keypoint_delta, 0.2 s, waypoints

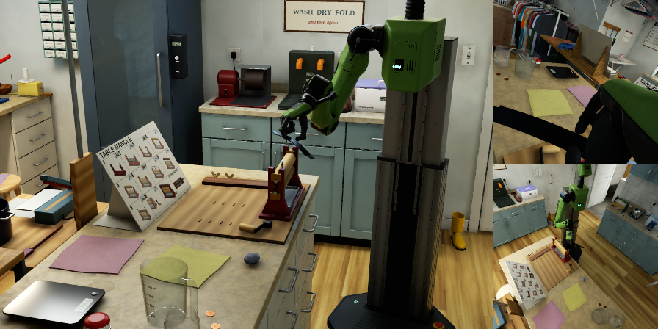R 148 598 1887, -8 95 -32, -88 -21 -42, 11, tips 17 28 108, 18 62 109, 6 45 63, -10 43 55. Base. Camera 889, 0 34 94, 100 1 0

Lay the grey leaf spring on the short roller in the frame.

R497509526498498501514506515t500506496i502488493m500499501r500500500 B500500500
